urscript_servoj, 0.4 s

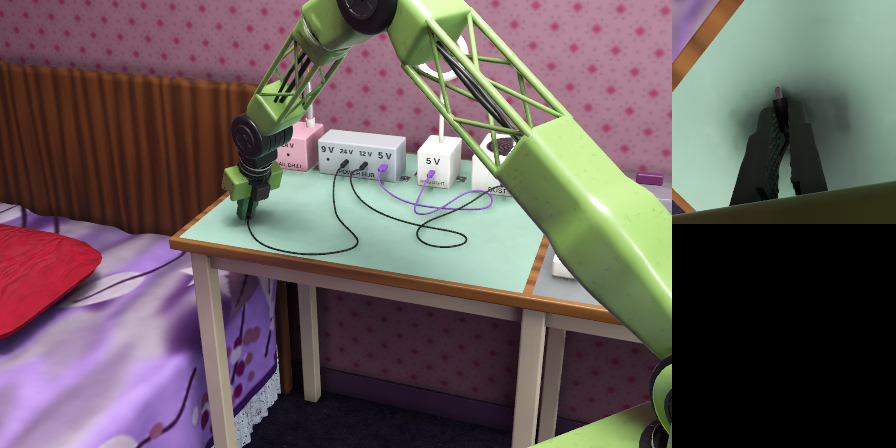R joints -16 51 86 -8 18 13, 1041 263 1, 42 7 -91, 17 -99 0, 10. Torso joints 547. Camera -455 729 737, 82 -37 -44, -42 -90 -3
servoj([-0.2720, 0.8927, 1.4979, -0.1375, 0.3199, 0.2232])
rq_move(229)
set_torso([0.547])

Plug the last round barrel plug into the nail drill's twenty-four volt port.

servoj([-0.2734, 0.8761, 1.4487, -0.2753, 0.4091, 0.4926])
rq_move(255)
